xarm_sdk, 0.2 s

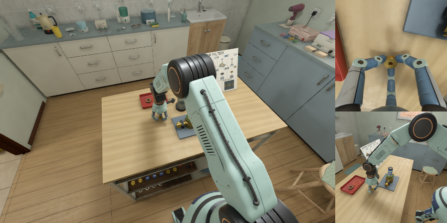R 570 73 834, 1 0 -100, -94 33 -1, 23, tips 0 -21 146, 17 9 146, -17 10 146. Base. Camera 43 188 1553, 60 -19 -77, -30 -96 0
arm.set_servo_cartesian([569.6, 73.0, 833.9, -179.5, 0.0, -109.5])
arm.set_gripper_position(140)
arm.move_thumb(0.0, -20.5, 145.9)
arm.move_index(16.6, 9.4, 145.8)
arm.move_middle(-16.7, 10.0, 145.6)
base.move(0.0, 0.0, 0.0)

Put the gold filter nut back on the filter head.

arm.set_servo_cartesian([565.3, 65.9, 877.9, -179.5, 0.0, -110.0])
arm.set_gripper_position(53)
arm.move_thumb(0.0, -12.2, 142.5)
arm.move_index(6.2, 3.6, 140.8)
arm.move_middle(-5.4, 3.6, 140.2)
base.move(0.1, 0.0, 0.0)
